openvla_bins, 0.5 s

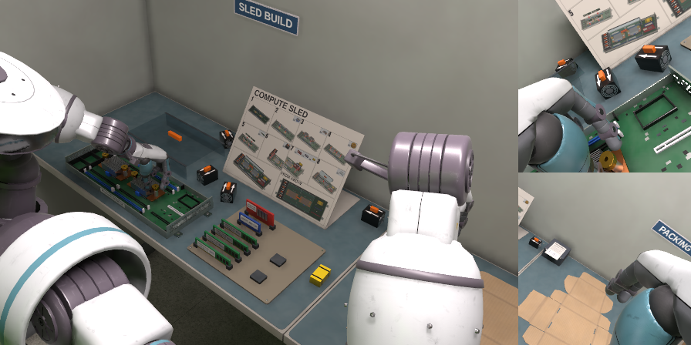R 252 113 857, -2 80 60, 67 -44 61, 119, tips 21 -14 152, 30 130 154, 6 130 155. L -318 36 1718, -3 80 60, -66 44 -61, 0, tips 5 -44 154, 40 -73 155, 9 -56 91. Base. Camera 1133, 2 -80 -60

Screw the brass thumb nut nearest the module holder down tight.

128 128 128 128 128 128 255 128 128 128 128 128 128 128 128 128 128 128 128 128 128 128 10 141 126 127 117 130 127 128 128 128 128 128 128
